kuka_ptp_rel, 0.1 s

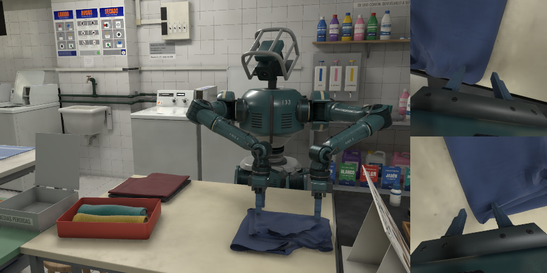R joints 99 13 -117 85 96 -65 -12, 493 -36 862, 8 -1 -100, 99 -15 8, 57. L joints 95 34 -113 91 90 -67 -40, 511 161 860, 9 -1 -100, -99 13 -9, 58. Torso joints 374. Base. Camera 1724 -12 1397, -96 -17 -22, -17 98 -2

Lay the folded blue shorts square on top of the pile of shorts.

R: PTP_REL {A1 -0.27, A2 -0.06, A3 -0.09, A4 -0.15, A5 -0.20, A6 0.18, A7 0.02}
L: PTP_REL {A1 -0.32, A2 -0.06, A3 -0.11, A4 -0.08, A5 -0.27, A6 0.27, A7 0.09}
